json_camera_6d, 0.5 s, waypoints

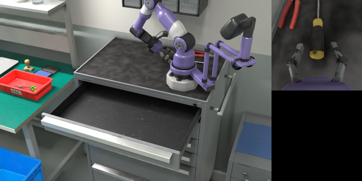R 182 -174 1730, 78 56 30, -19 65 -73, 62. Camera 963, -4 -83 -56
{"arm": {"position": [0.182, -0.174, 1.730], "rotation": [0.601, -0.515, -0.612, -0.187, 0.653, -0.734], "gripper": 0.062}}

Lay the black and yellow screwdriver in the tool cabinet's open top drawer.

{"arm": {"position": [0.184, -0.174, 1.731], "rotation": [0.598, -0.517, -0.612, -0.187, 0.653, -0.734], "gripper": 0.023}}
